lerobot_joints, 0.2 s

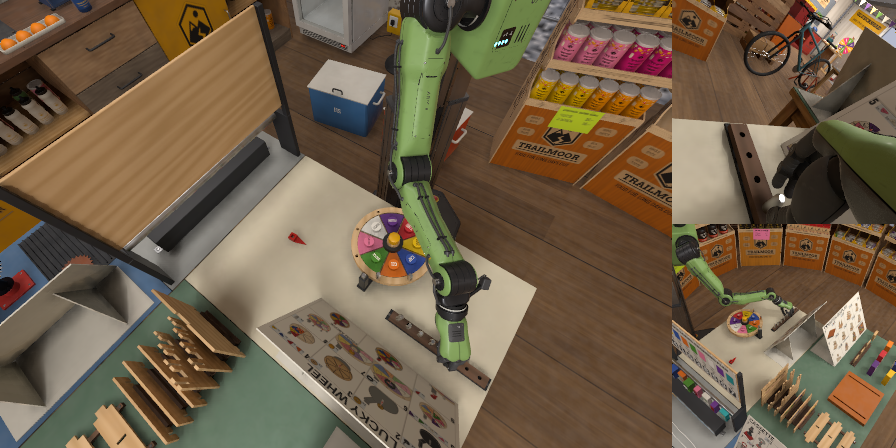R joints 24 13 71 -55 10, 636 -300 46, 7 -10 -99, 97 -21 9, 17, tips 15 30 125, 24 63 125, 6 62 126, -10 40 66. Torso joints 829. Base. Camera 630 -526 849, -46 9 -89, 31 95 -6
{"j1.pos": 24.3, "j2.pos": 12.8, "j3.pos": 70.9, "j4.pos": -54.7, "j5.pos": 10.0, "grip.pos": 18, "thumb_x.pos": 15.3, "thumb_y.pos": 30.4, "thumb_z.pos": 124.7, "index_x.pos": 23.6, "index_y.pos": 63.5, "index_z.pos": 125.4, "middle_x.pos": 5.9, "middle_y.pos": 62.3, "middle_z.pos": 125.7, "ring_x.pos": -9.9, "ring_y.pos": 40.4, "ring_z.pos": 65.7, "t1.pos": 828.7, "forward.pos": 0.0, "left.pos": 0.0, "turn_left.pos": 0.0}

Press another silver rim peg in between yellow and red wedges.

{"j1.pos": 24.3, "j2.pos": 12.7, "j3.pos": 69.0, "j4.pos": -52.7, "j5.pos": 9.6, "grip.pos": 8, "thumb_x.pos": 15.3, "thumb_y.pos": 35.4, "thumb_z.pos": 124.7, "index_x.pos": 23.6, "index_y.pos": 58.5, "index_z.pos": 125.5, "middle_x.pos": 5.9, "middle_y.pos": 56.3, "middle_z.pos": 125.7, "ring_x.pos": -9.9, "ring_y.pos": 40.3, "ring_z.pos": 65.2, "t1.pos": 828.7, "forward.pos": 0.0, "left.pos": 0.0, "turn_left.pos": 0.0}
